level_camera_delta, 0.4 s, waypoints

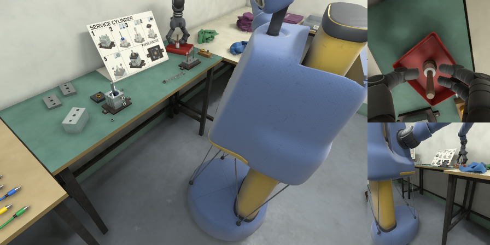R -23 574 1407, -1 100 0, 87 1 49, 39, tips 0 -31 158, 15 30 160, -15 31 160. Base. Camera 1420, 3 69 72, 100 -4 0

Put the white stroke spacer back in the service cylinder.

R500500500500500500487t500507500i500493500m500493500
